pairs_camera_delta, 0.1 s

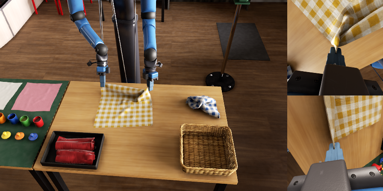R -260 -68 1597, -1 96 29, -10 29 -95, 2. L 40 -45 1556, 1 85 52, -57 -43 70, 3. Base. Camera 1156, -3 -70 -72

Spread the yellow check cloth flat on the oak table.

R: position x=+1 y=-2 z=+27 rotation rx=+1.6 ry=-0.1 rz=+0.1 grip=-2 | L: position x=+2 y=-4 z=+27 rotation rx=+2.5 ry=-0.7 rz=-0.9 grip=-3 | base forward=+0 left=+0 turn_left=+0.0
